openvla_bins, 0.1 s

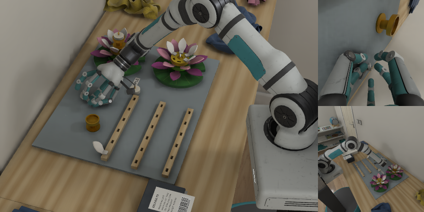R -239 -27 1726, -68 73 5, -72 -65 -25, 54, tips 0 -27 147, 26 -8 147, 10 13 147, -36 50 147, -16 -5 147. Base. Camera 1246, 3 -71 -71

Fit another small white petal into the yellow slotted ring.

129 128 128 128 128 128 87 128 128 128 128 128 128 128 128 128 128 128 128 128 128 128 128 128 128
